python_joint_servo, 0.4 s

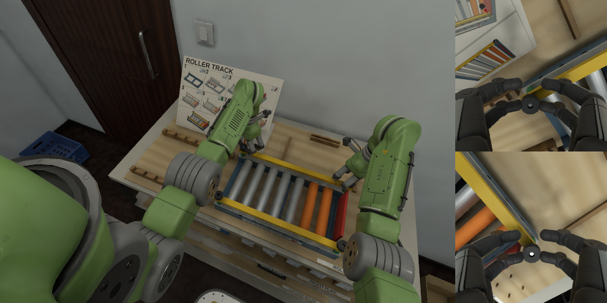R joints -1 27 24 62 130 140 163, 621 -174 983, 5 7 -100, 81 -58 0, 25, tips 19 -21 131, 18 20 131, -18 20 130, -18 -19 130. L joints -1 15 66 16 145 113 -159, 626 181 979, 8 -5 -100, -54 -84 0, 24, tips 19 21 131, 18 -20 130, -18 -21 131, -18 19 130. Torso joints 797. Base. Head 24 52. Camera 105 30 1636, 56 25 -79, 41 -91 0
right.servo_j([-0.010, 0.463, 0.413, 1.086, 2.273, 2.451, 2.853])
right.gripper.move(0.025)
right.move_thumb(0.019, -0.021, 0.131)
right.move_index(0.018, 0.020, 0.131)
right.move_middle(-0.018, 0.020, 0.130)
right.move_ring(-0.018, -0.019, 0.130)
left.servo_j([-0.010, 0.264, 1.149, 0.282, 2.539, 1.973, -2.776])
left.gripper.move(0.024)
left.move_thumb(0.019, 0.021, 0.131)
left.move_index(0.018, -0.020, 0.130)
left.move_middle(-0.018, -0.021, 0.131)
left.move_ring(-0.018, 0.019, 0.130)
torso.move(0.797)
base.move(0.000, 0.000, 0.000)
head.move(0.420, 0.907)

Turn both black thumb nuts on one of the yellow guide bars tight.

right.servo_j([-0.010, 0.444, 0.479, 1.039, 2.250, 2.498, 2.549])
right.gripper.move(0.037)
right.move_thumb(0.019, -0.026, 0.131)
right.move_index(0.018, 0.026, 0.130)
right.move_middle(-0.018, 0.023, 0.127)
right.move_ring(-0.018, -0.022, 0.127)
left.servo_j([-0.012, 0.261, 1.135, 0.328, 2.500, 2.007, -2.512])
left.gripper.move(0.036)
left.move_thumb(0.019, 0.026, 0.131)
left.move_index(0.018, -0.026, 0.130)
left.move_middle(-0.018, -0.019, 0.126)
left.move_ring(-0.018, 0.021, 0.127)
